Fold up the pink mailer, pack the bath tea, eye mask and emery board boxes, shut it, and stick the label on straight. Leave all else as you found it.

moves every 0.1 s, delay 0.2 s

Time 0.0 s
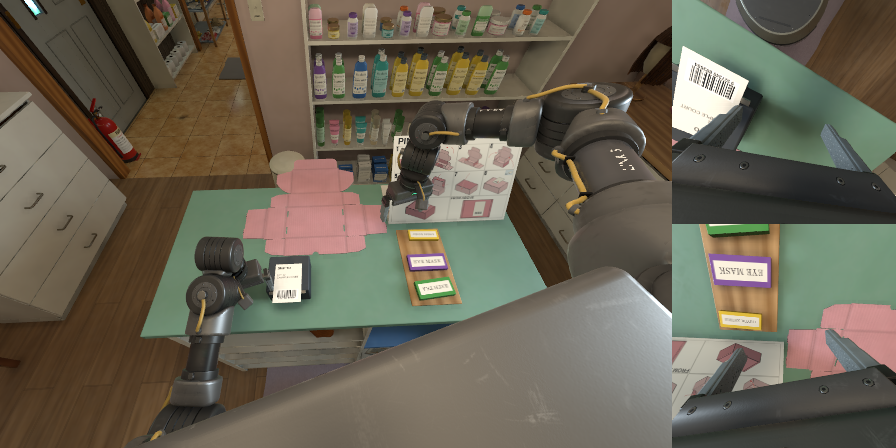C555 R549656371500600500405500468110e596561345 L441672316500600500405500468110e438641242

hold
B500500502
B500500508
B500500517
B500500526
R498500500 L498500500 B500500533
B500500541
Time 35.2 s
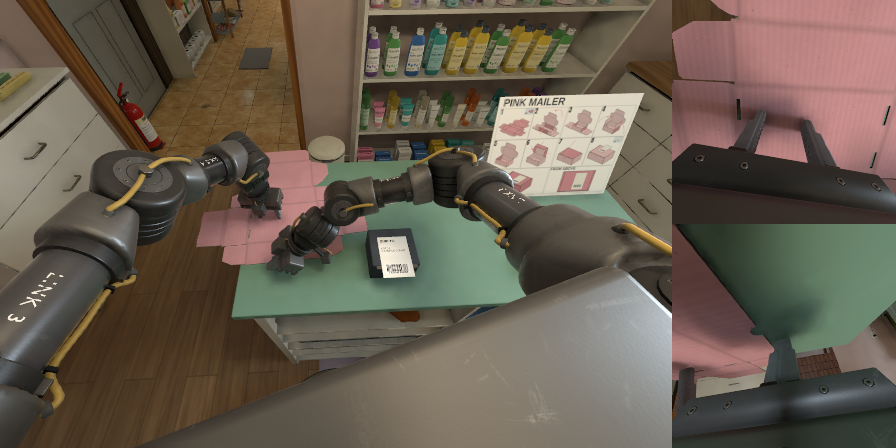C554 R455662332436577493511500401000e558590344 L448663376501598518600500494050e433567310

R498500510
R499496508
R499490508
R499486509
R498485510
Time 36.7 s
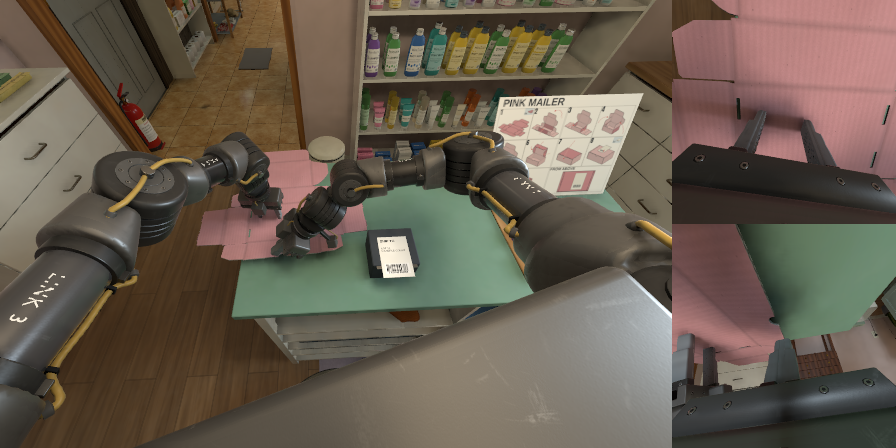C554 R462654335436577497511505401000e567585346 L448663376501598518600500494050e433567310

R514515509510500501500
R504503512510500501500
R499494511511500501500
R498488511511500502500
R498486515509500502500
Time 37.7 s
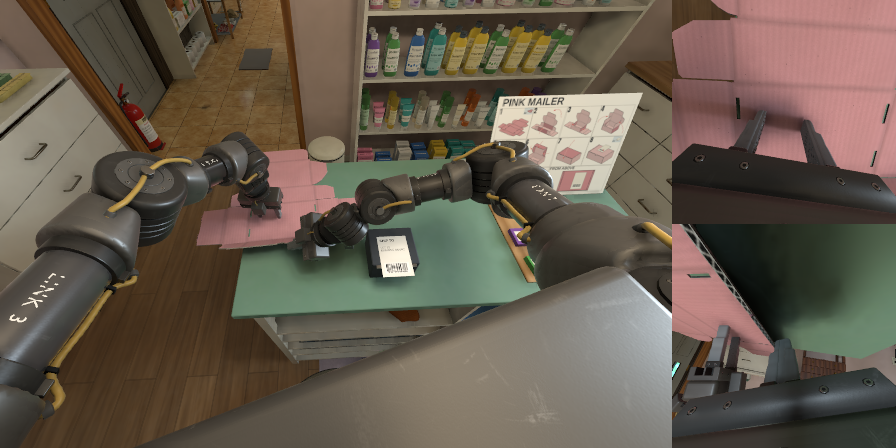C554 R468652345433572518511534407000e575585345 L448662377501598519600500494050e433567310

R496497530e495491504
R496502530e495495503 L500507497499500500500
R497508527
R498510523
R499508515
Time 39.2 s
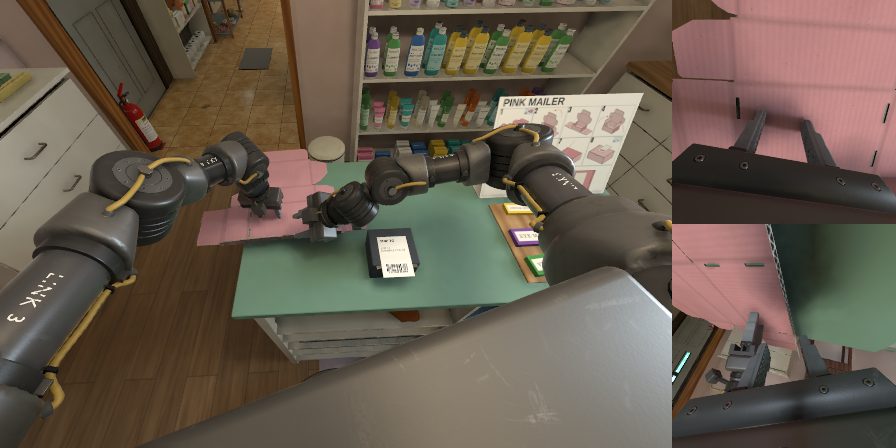C554 R473644350433570524511541409042e581580346 L448663376501598519600500494050e432567310

R482526507500500500480e482517497
R484521509e484512498
R489514508
R495507505
R498503501
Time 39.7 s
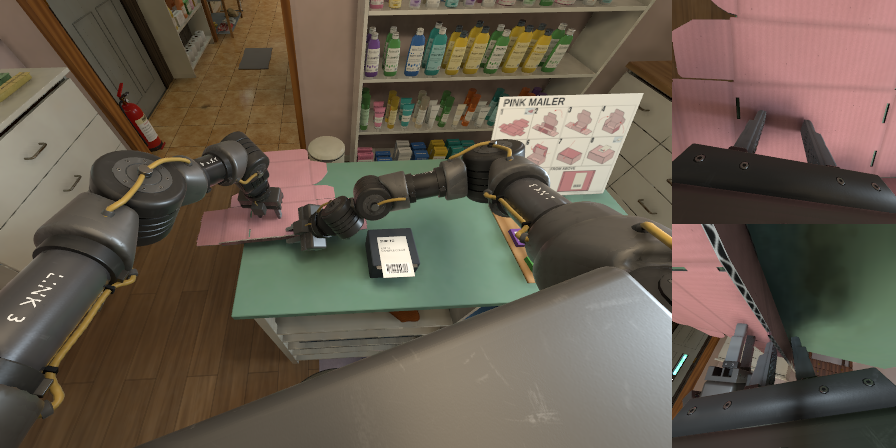C555 R466655352433570524511541409022e573587344 L448663376501598518600500494050e433567310

hold
R500501500500500500478
hold
hold
hold
hold
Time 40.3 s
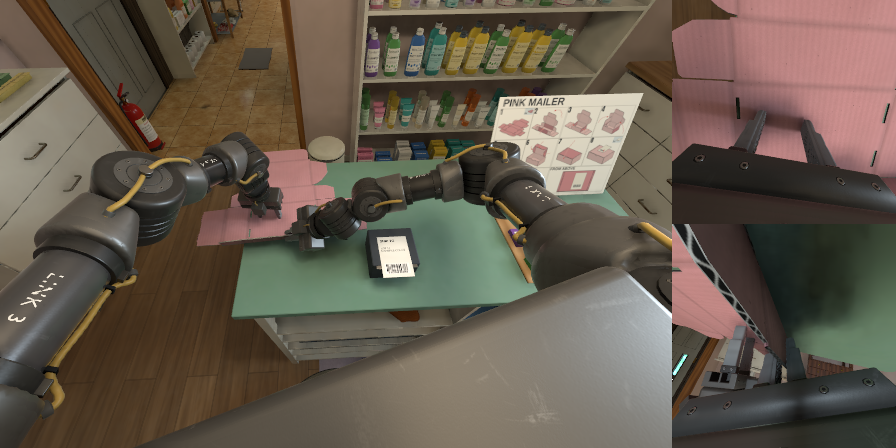C554 R465656352433570524511541409003e573588344 L448663376501598518600500494050e432567310

hold
L497487494499498494491e472490501
R500499502500500501500 L495467491499496488486
R502495498499497502500 L488453493501495483500
R506490493498494504500 L483455489501494480500
R510488490497491505500 L476459487502492475500
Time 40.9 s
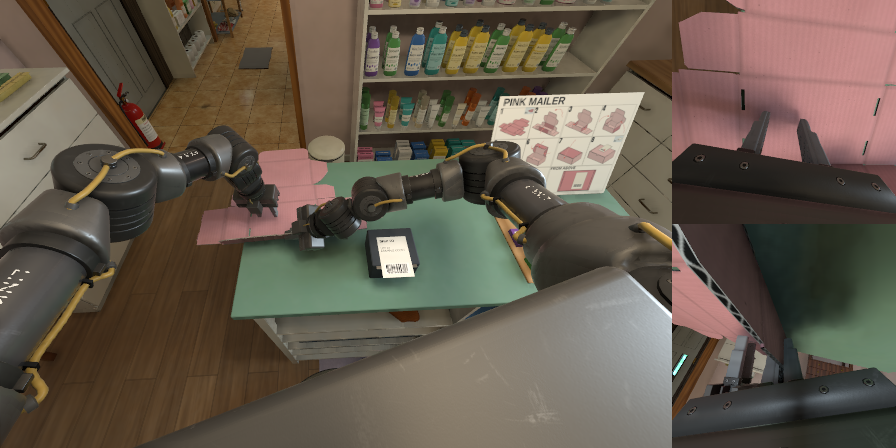C555 R465655352432570523511541409003e574587343 L447654374511598518599489498036e415559307

R512488489496489505500 L472463485502491471503
R512488490496488504500 L467467485502491469500
R512489490497487504500 L465470485502490468505
R513489490497487504500 L464476484502490468500
R513489490496487504500 L464484484503490468500
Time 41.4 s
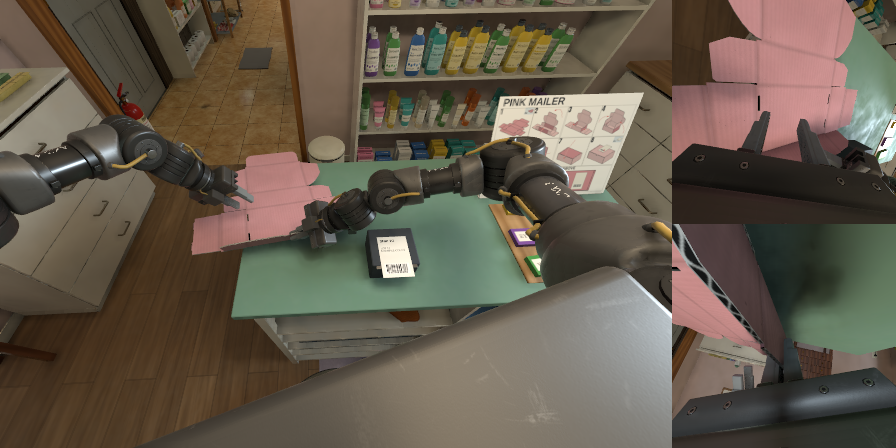C555 R471649348425566506525537410003e584583343 L433635367550582526583445511041e377560289

R513488492495487504500 L465494485503490468500
R512489494496488503500 L465503485503490468504
R509489495496490503500 L467509487502490468500
R508490497496492503500 L470514488502491470500
R505493498497495502500 L478524491502493479500
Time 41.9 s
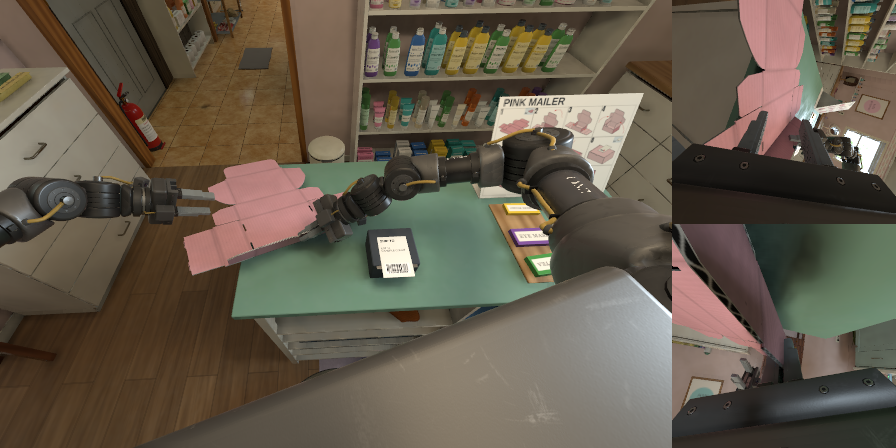C555 R478644343422560484543533416003e590578343 L415631359580543541538410519045e362580267

Re499495502 L487533495502496489500
R500500500 L495524498
hold
L500500500
hold
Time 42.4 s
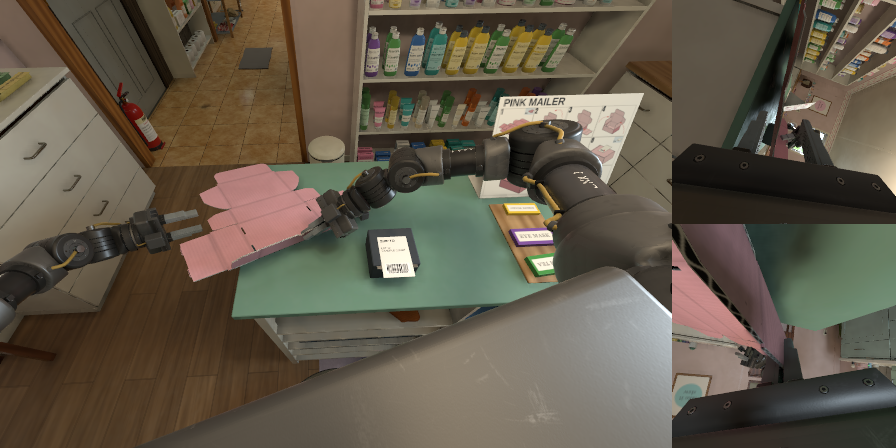C555 R479641342422558477547532418003e590576343 L407643356585520549513403519045e367592264

L502500501500500499492
L513506510
L525511518499500498487
L533511522
L534509521500499500496
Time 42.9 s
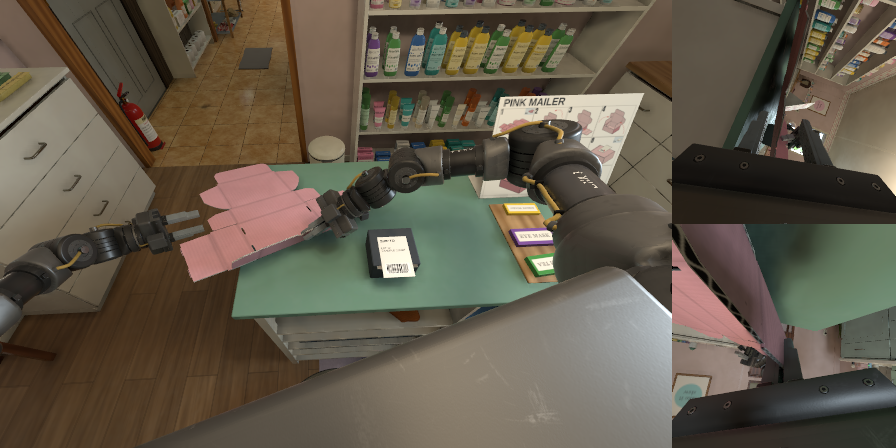C555 R479641343422558478547532418003e591576344 L411644359585519549511403519032e372594269

L535508520
L533507517500500500472
L521504511
hold
R500499499499500501500
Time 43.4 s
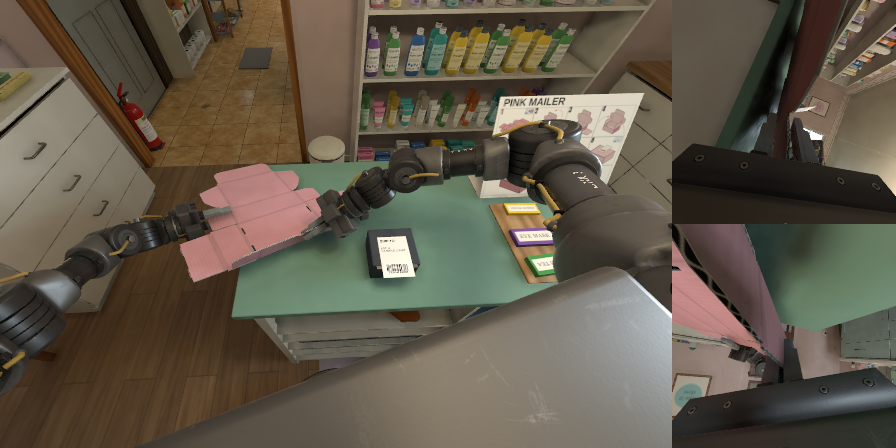C555 R479641343422558478547532418003e590576344 L429649369586519548510402520003e383598277

R499499499499500501527
hold
R500500500 L500500501
hold
hold
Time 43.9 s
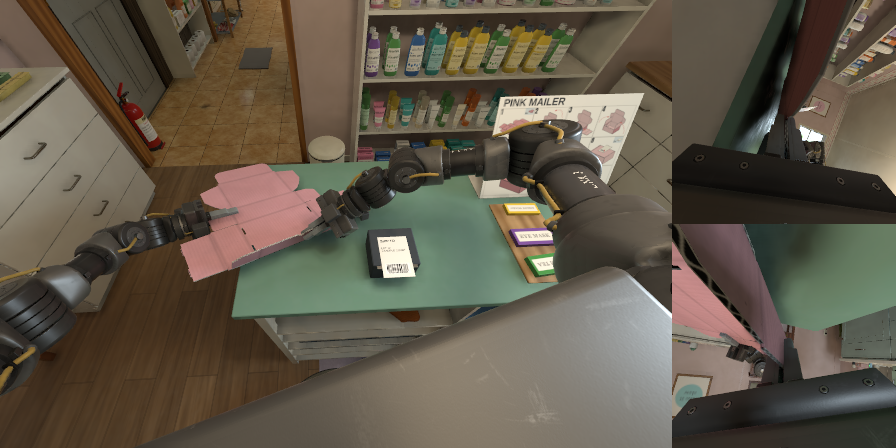C555 R479641343422558478547531417015e590576344 L429649369585519548510403520003e383598277

hold
R502498500500500500505 L500499499501500501500
R509489502 L501496500509502506500
R517479505500500500505 L501492501518504511500
R523476506 L502492501523505513500
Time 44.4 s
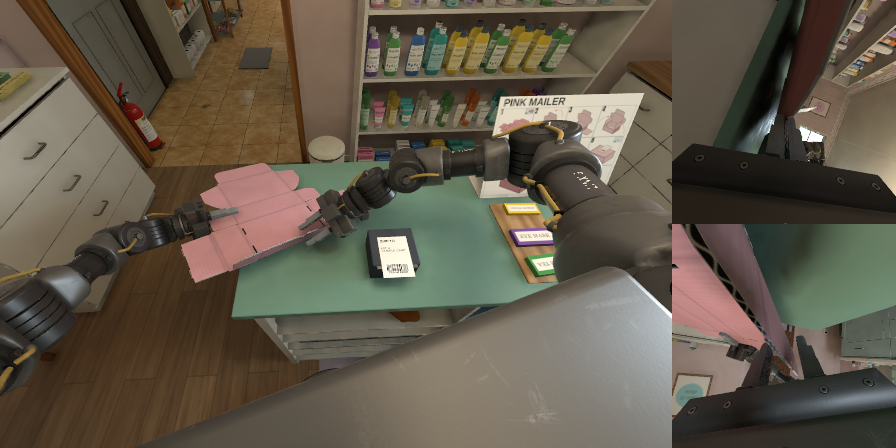C555 R481640343421558477547531417035e592575343 L429649370585519549514402514003e382598277

R525478506500500499493 L501495500525505513500
R524486505497499493500 L502497500525505513500
R522495504494498487486 L502498499525505514500
R521503504493498484500 L502499498525504514500
R521508503492498483493 L502501496525504515500
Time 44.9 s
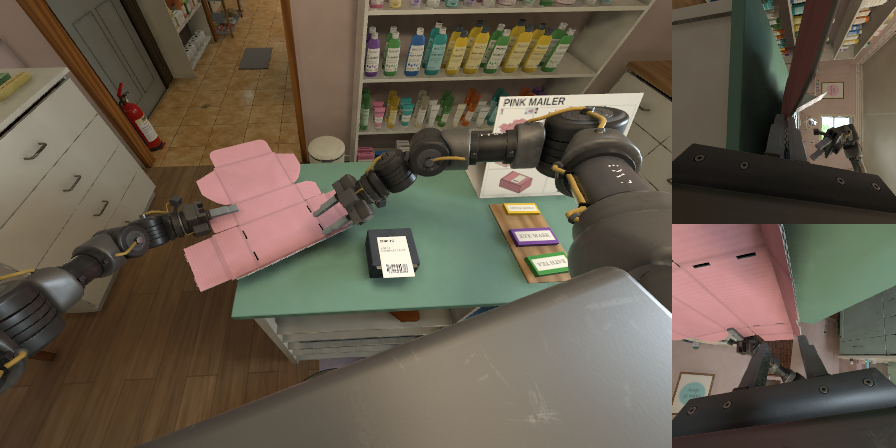C555 R491631346425562476549526417027e599565343 L429646370585517550533409474003e380597276

R520512504493498483500 L502503494526503515500
R519514505494498485495 L502505493527503515500
R518521508496499490500 L502508493527503514500
R516526510498500496496e495505502 L502509493527502514500
R515530511e498509499 L502511492527501514500
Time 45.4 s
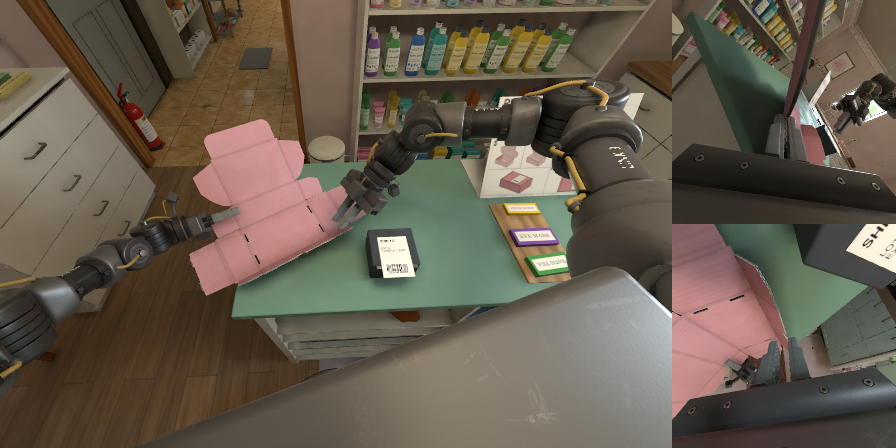C555 R503637349446576465555501417014e593560346 L431647367585511552549445432003e379599273

R513530512 L502510492527500514500
R512531512 L505507491526500514500
R511530511 L505503491523500514500
R507518508 L503500494514500509500
R502506503501500500503 L501501497
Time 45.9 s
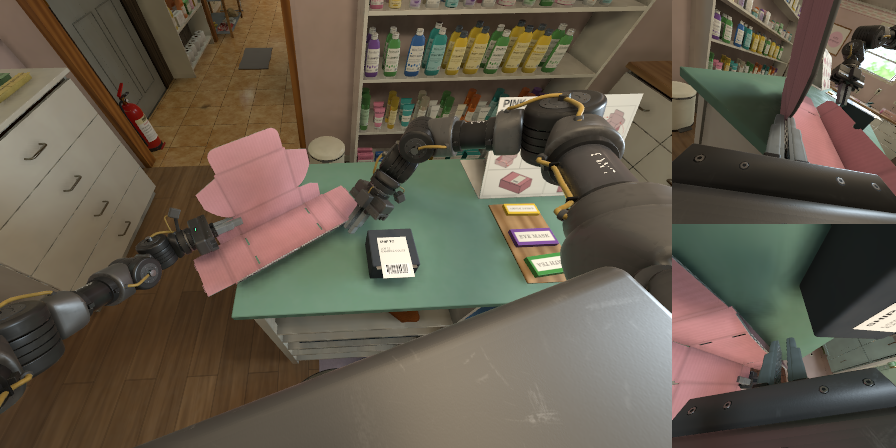C555 R510652354447577464555500417009e591567346 L432651363583507555556490418003e379603270

R500501500501500500503
R500500500500500500495
hold
L500501500500500500500
hold
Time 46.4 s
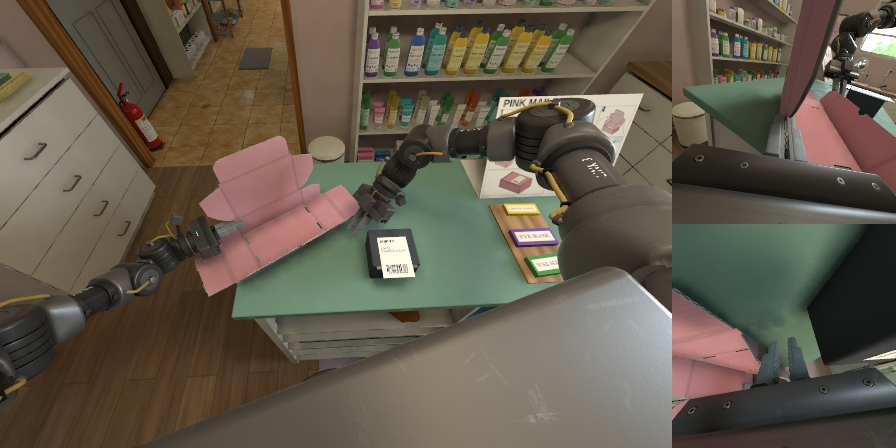C555 R511655356447577464555500417004e591568346 L433650362583507556556500417003e378602269

hold
R495507512
R489514524500500500505
R484513527
R480508523500500500521
R478503514 L499501500
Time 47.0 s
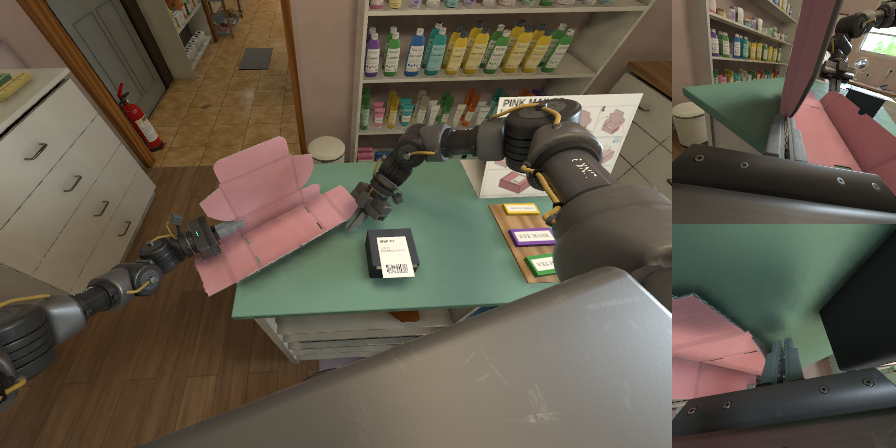C555 R508659362447577464556500417008e581571348 L433650362583507556556500417003e378602269

R476500503501500500513
R476497493
R477496486
R477495482
R477493481500500500489
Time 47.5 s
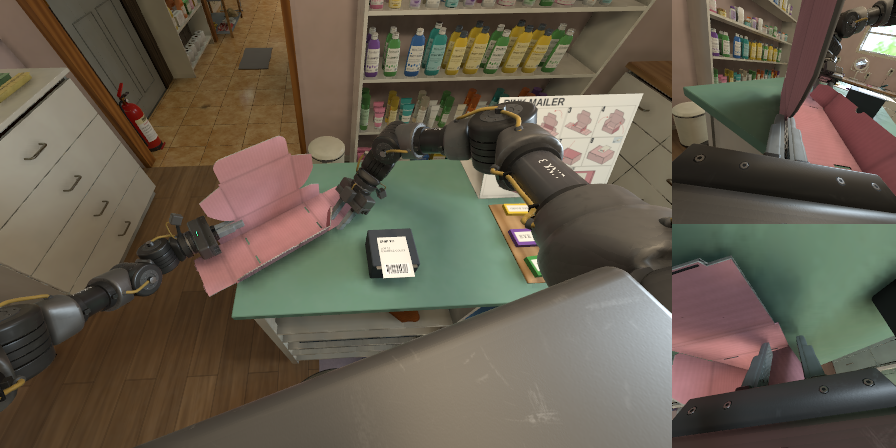C555 R496659365446577465556500417035e572572349 L433650362583507556556500417003e378602269

R476491484e493496502
R476491487499500500477
R485494492
R495497495500500500479
R501500498
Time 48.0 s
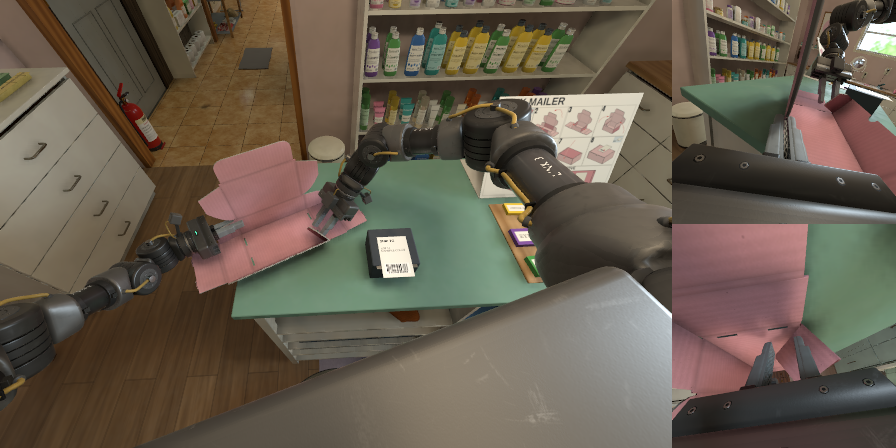C555 R485655356447577464556500417012e569571350 L433650362583507555555500416003e378602270

R501500500500500500518
R500501501
R498500502500500500530
R496500505
R498497508
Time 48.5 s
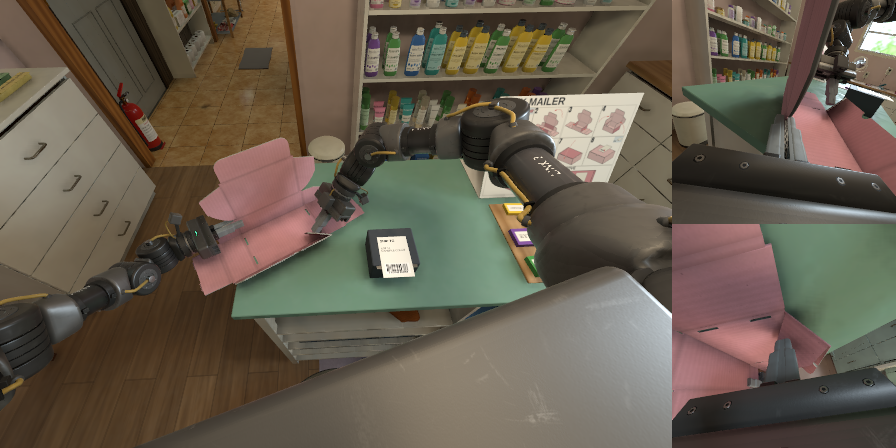C555 R484655356447577464556500417017e569571350 L433650362583507555555500417003e378602270

R510483513
R521469517499501500497
R524469520494507501500
R520480519488514501492
R517489520484520500500
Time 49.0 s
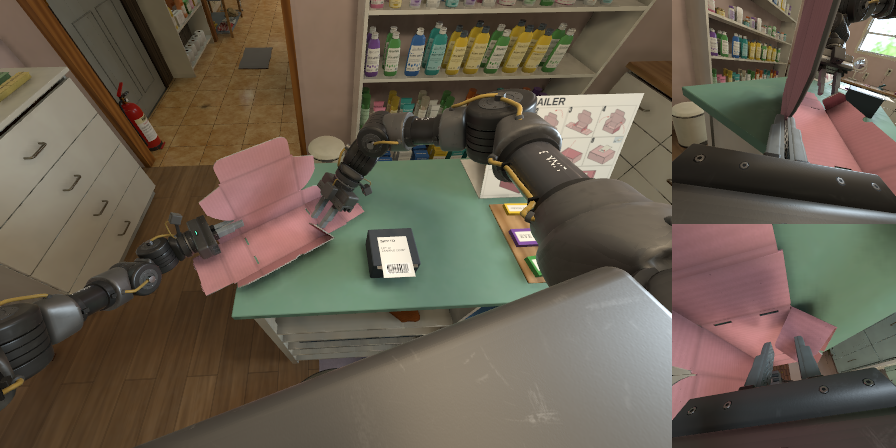C555 R489646362446576464554499416028e573565351 L433650362583507555556500417003e378602269

R514493520482522500496
R513495520481523500500
R512496520481524501496
R512496520481524501500
R512496520481524501496
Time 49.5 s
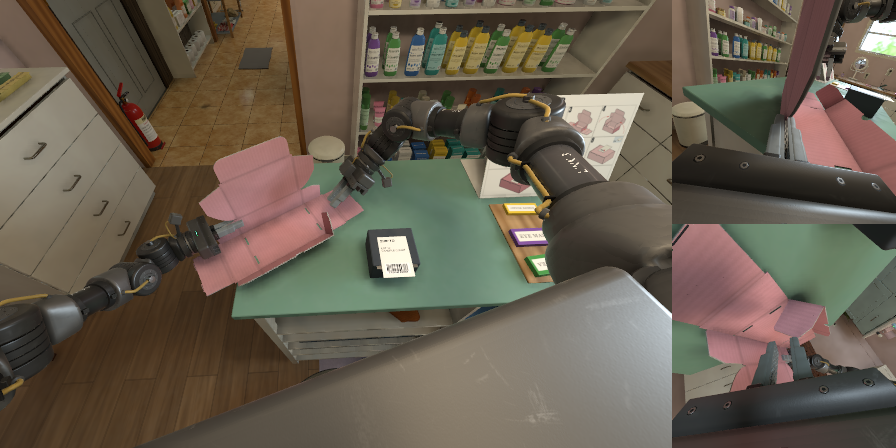C555 R498641374431564466516469406014e582570348 L433650362583507556556500417003e378602269

R511497520481524500500
R506500521481523500500
R494508527481524501500
R481517533481524501497
R473523536481524500500
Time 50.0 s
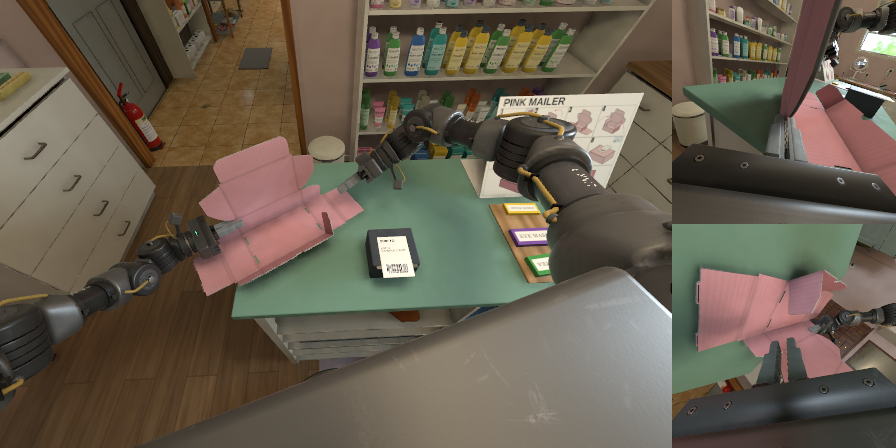C555 R501641385418554479479438425010e584578345 L433650362583507556556500417003e378602269

R470524536482524500495
R470524534482524500500e444514500
R470522530483522500500e440511497
R468515510490514500500e461511495
R468509489497506500500e496516493
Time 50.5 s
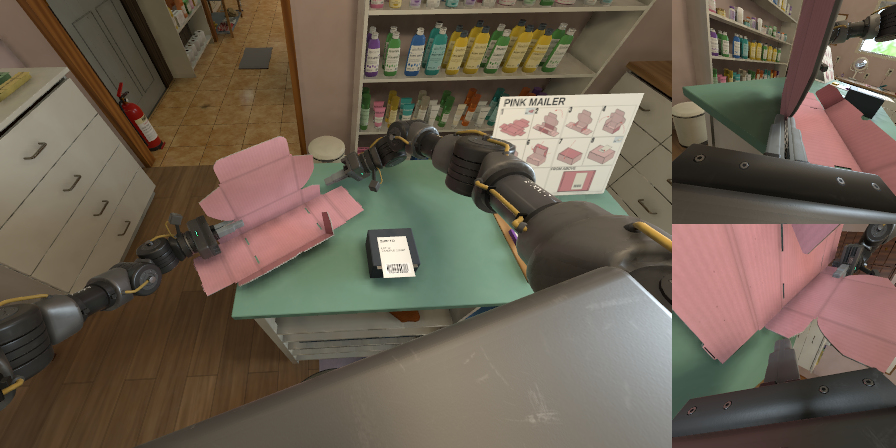C555 R487652403413549497455418464000e557586345 L433650362583507556556500417003e378602269

R487504477500501500500e533520491
R507501473
R514500470
R508499467
R496499467
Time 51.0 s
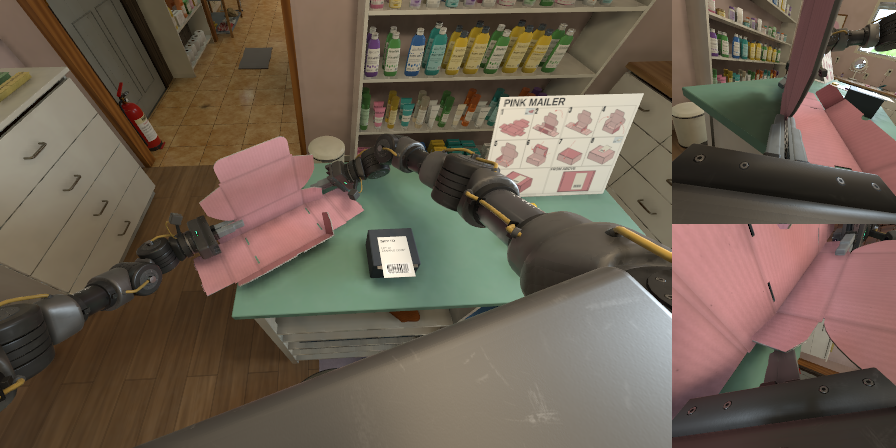C555 R482655394413549500453417469000e571596340 L433650362583507555555500417003e378602270

R485500470
R475501477
R470500485
R467500497
R469500506
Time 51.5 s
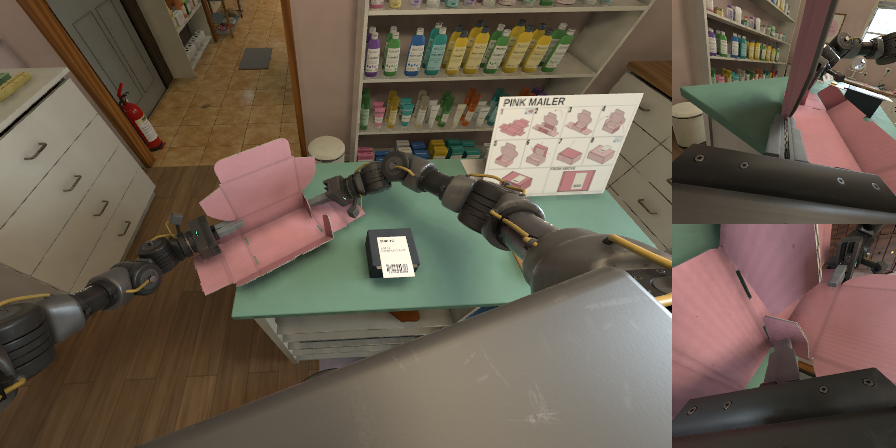C555 R476654380413549500453417469000e575604334 L433650362583507555555500417003e378602270

R480500508
R493500504
R500500502
hold
hold
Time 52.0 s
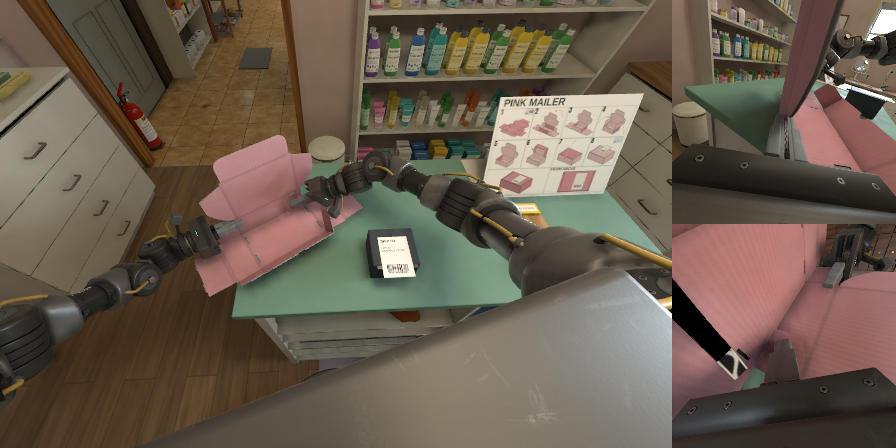C555 R466654381413549500454417469000e567603336 L433650362582507556556499417003e378602269

hold
R512489495509503494500
R525477489519505487515e544510486
R532473485525506483500e546510483
R530479482528506482531
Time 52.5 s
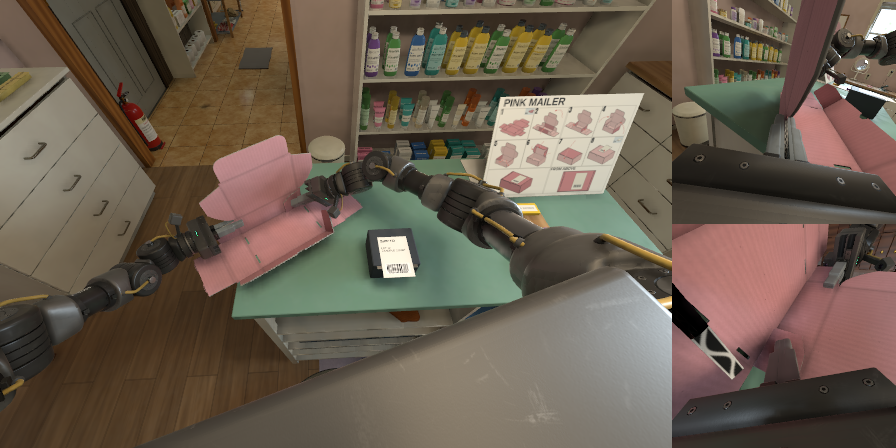C555 R471650378418556510445426460000e577605333 L433650362583507556556499417003e378602269

R526485480530507480500
R523488479531507480521
R518496483527506483500
R511508490520505487500
R505517494514504490500e498522479
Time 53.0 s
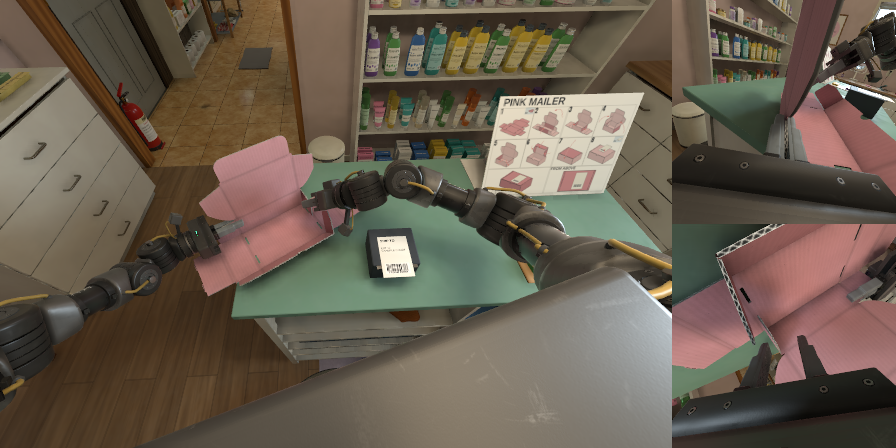C555 R484642370440564547424471442040e590608327 L433650362583507556556499417003e378602269

R502519495512503492500e497523478
R503520495512503492500e496517484
R504525497508502494500
R503528499
R500524501
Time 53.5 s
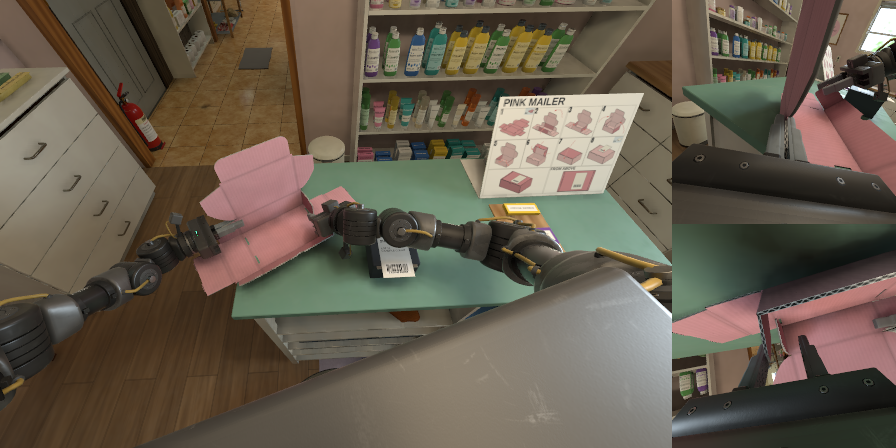C555 R487652366455559566417499444040e588617318 L433650362583507556556500417003e378602270

R498515502501500500494
R493502510502500501500
R487491519502500502487
R483488525503500502500
R484491527503501502486
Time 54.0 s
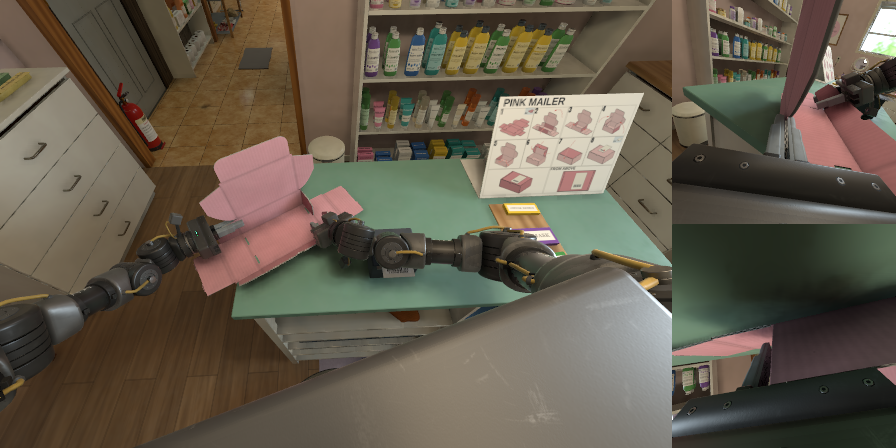C554 R485657369454558568417500444027e585618318 L433650362582508556556500417003e378602270

R490496519
R497500509501501500487
Re499497504
R500500502501500500500
hold
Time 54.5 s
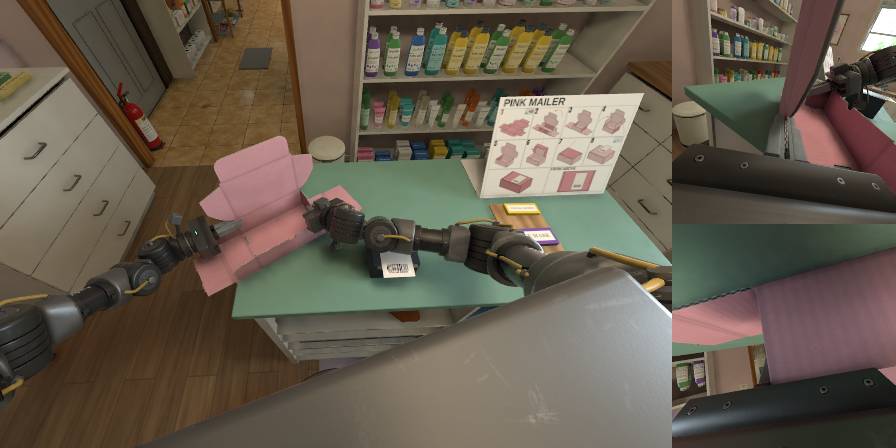C555 R480654377453555569417500444003e581618321 L433650362582507556556500417003e378602269

hold
hold
L502501500500501500511
hold
hold
R500500500
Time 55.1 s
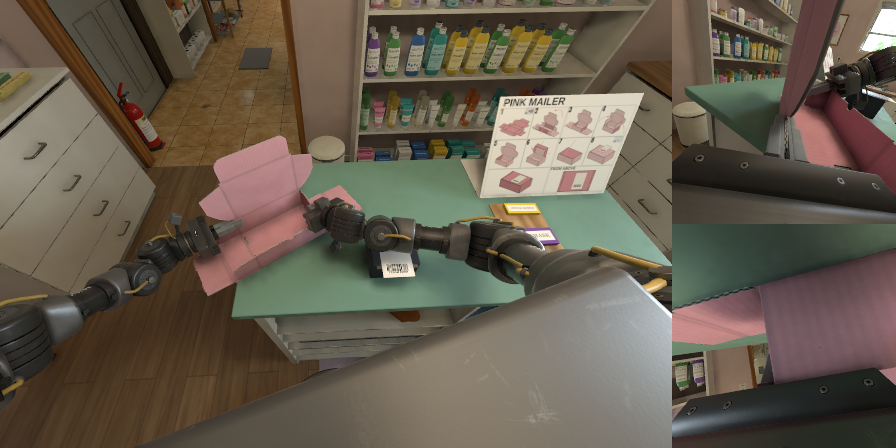C555 R480654377453555569417500444002e581617321 L433650362583507556556499417011e378602269

L492499495
L478498485
L465497477
L461496474
L465498479498495502497
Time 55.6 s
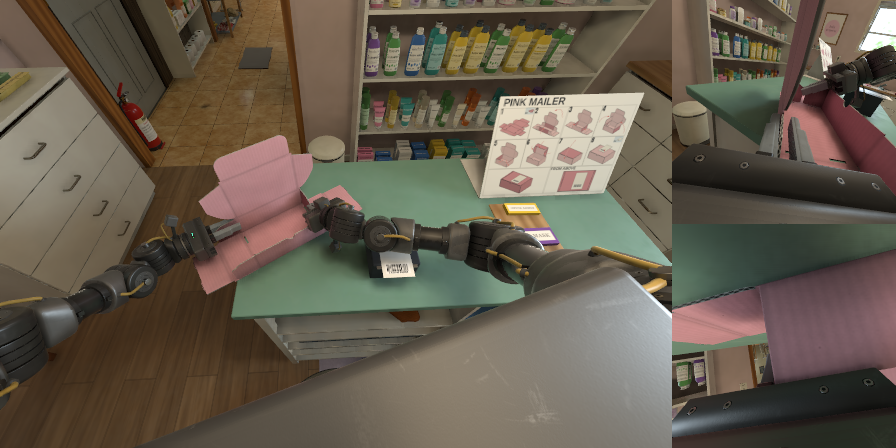C555 R480654377453555570417500444002e581617321 L425650357583507556556500417014e373600264

L473504491493486507500
L481507502489479510500
L487509509487475512497
L496509514487476512489
L507508518489481510500e500489511
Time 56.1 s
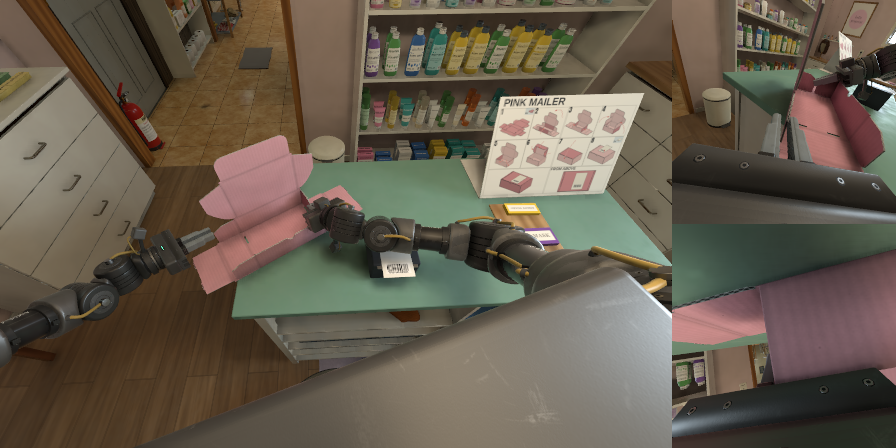C555 R480654377453555570417500444002e581617321 L412652353563525573576498435005e360591254

L516506511493487506500e505496513
L521503494497494503500
L523502480
L526501476
L529500483500500500500
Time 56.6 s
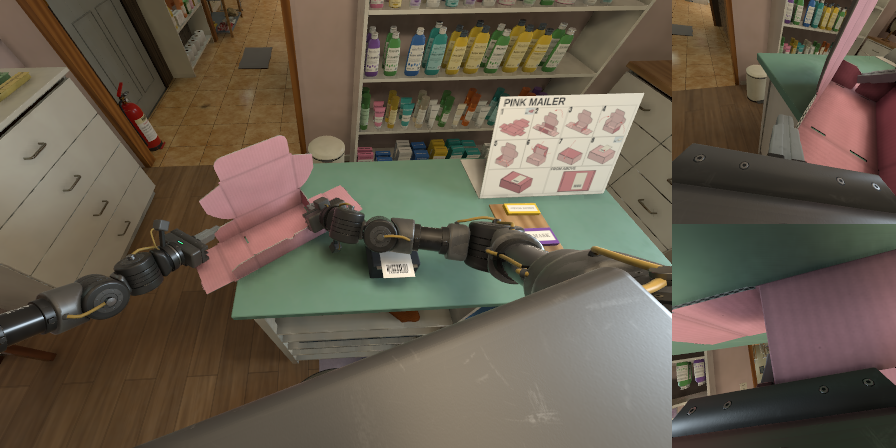C555 R480654377453555570417500444002e581617321 L418654355545539581588500452000e360590256

L533500494
L534500506
L530500516
L522500525
L511500531
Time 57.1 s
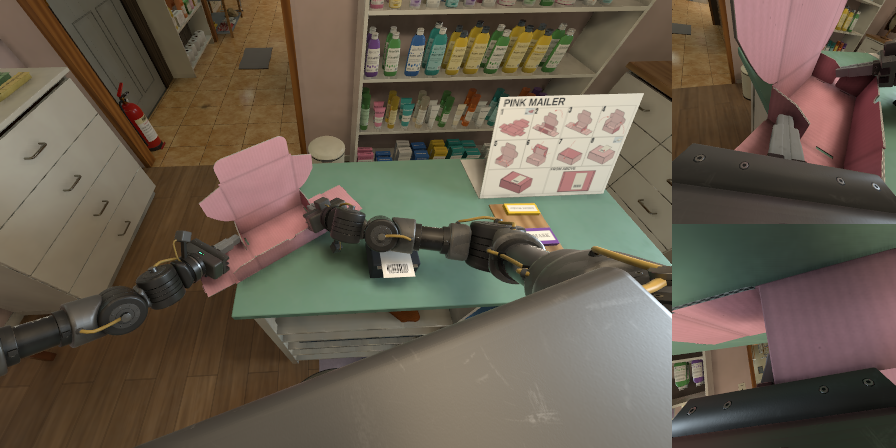C555 R480654377453555569417500444002e581617321 L435655353544539581588500452000e365594260

L503499528
L500499515
L498498496
L493497475e486495485
L488495463496498497500
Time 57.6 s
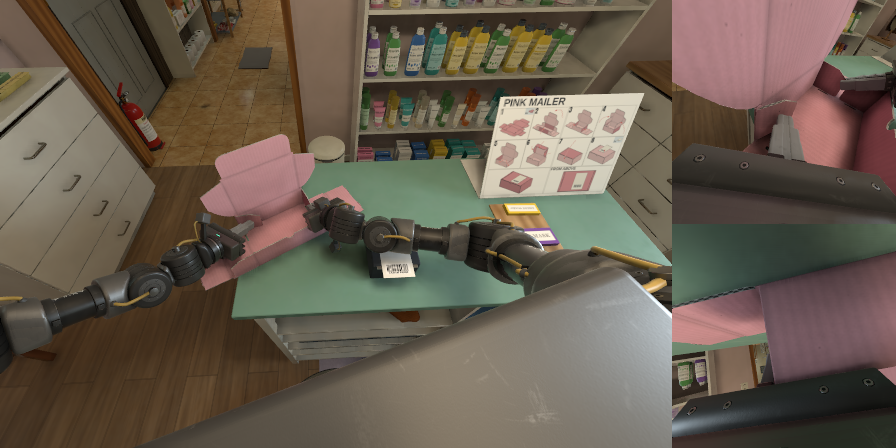C555 R480654377454554570417500445002e581617321 L438654363545539581587500452000e370595266

L486492462488495491500
L486489467479492484500
L484486472471489477500
L484484474466486473500
L487485475464485472500e483467492
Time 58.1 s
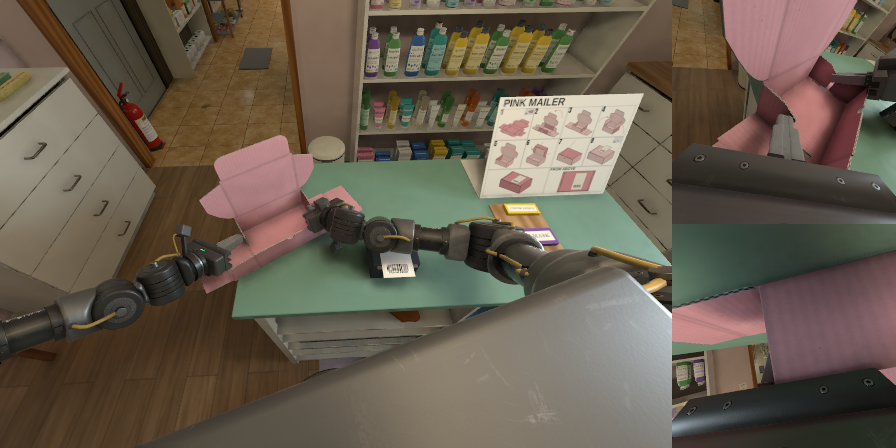C555 R480654377453554570417500444002e581617321 L431650344546551573589469466000e358586255

L492487475464483472500
L497489476465481473500
L503492476465479474500
L507494477465478474500
L509496477467476475500e497494497
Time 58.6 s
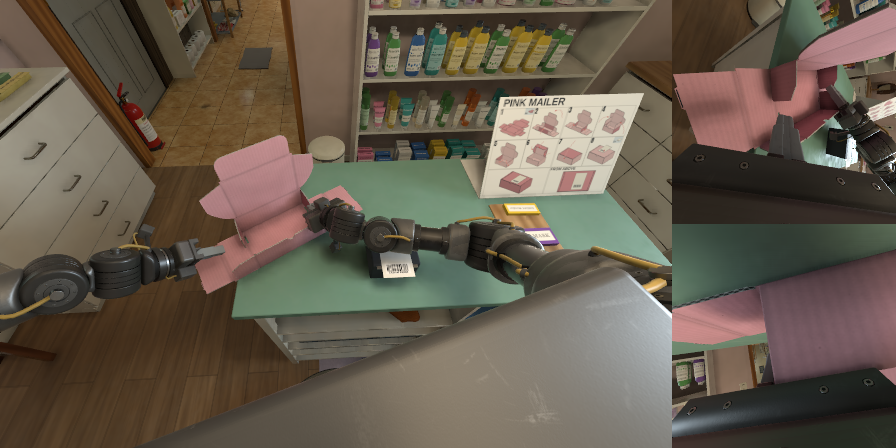C555 R480654377453554570417500444002e581617321 L428643331555565553562426526000e352574250

L512500478468472478500e499499498
L515504479469470482510
L517507480470468483506
L518510481470467484507
L518511481469467484500
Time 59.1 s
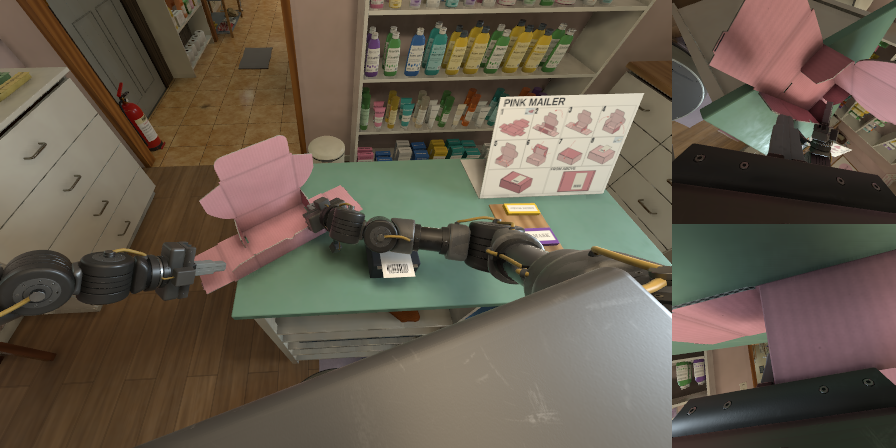C555 R480654377453554570417500444002e581617321 L435644320557570543505445583010e351575249

L515515486472469486500
L510524493477474489500
L504530501482480491500e509514509
L498528508487485493500
L493521515491490495506
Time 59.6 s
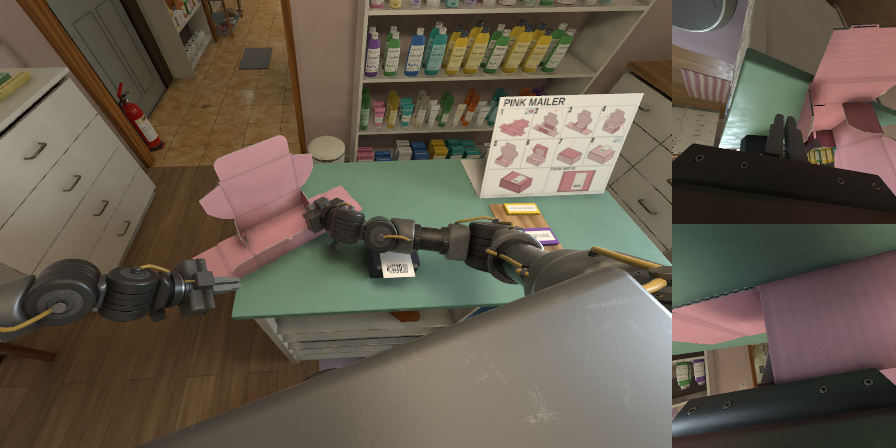C555 R480654377453554570417500444002e581617321 L441654314553576537452491587004e356582253

L490512521
L492505524499499500515
L500501524
L510498522500500500505
L518496520
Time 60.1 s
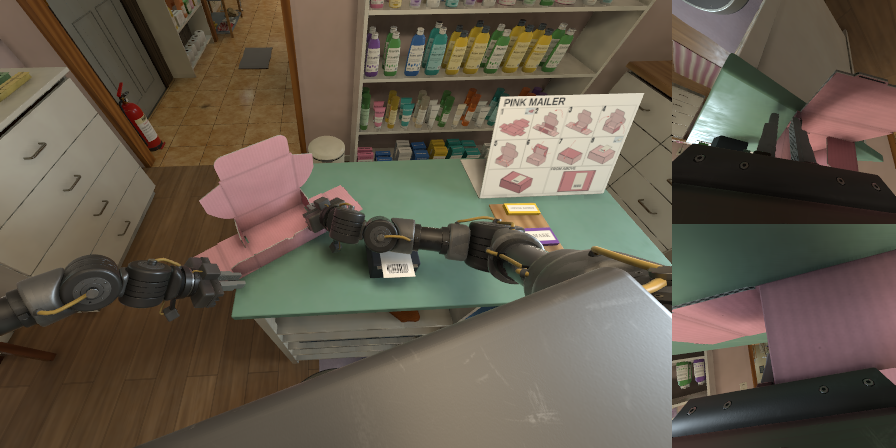C555 R481654378454554570417500445002e581617321 L438660323553577536444500583025e359584259

L522494518500500500496
L524492517
L525490516e516497523
L525489514e515496522
L521490511501500500487e513498517
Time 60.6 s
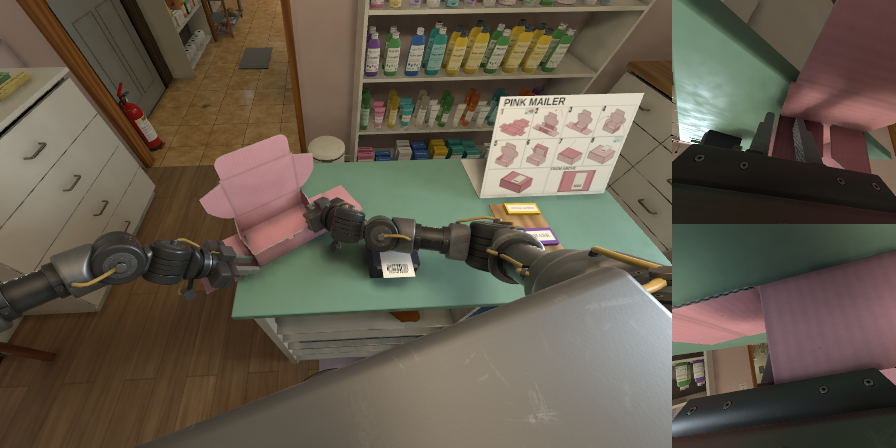C555 R480654377453554569417500444002e582617321 L449657334553577536444501583025e367585270

L513495504
L504498500501500500488
L501500498
hold
hold
